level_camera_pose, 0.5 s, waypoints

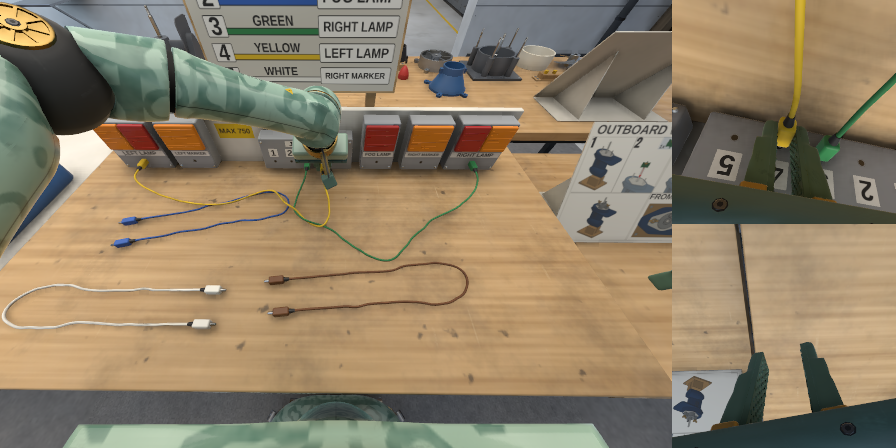R 468 302 132, -3 99 14, -98 0 -20, 30. L -32 384 467, 0 87 49, -100 0 0, 13. Base. Head 0 53. Camera 427, 0 80 60, 100 0 0
R617575283497599514402500480030 L492596367500587549400500500013 B500500500 E500500

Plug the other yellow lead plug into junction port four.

L492596370500587549400500500000
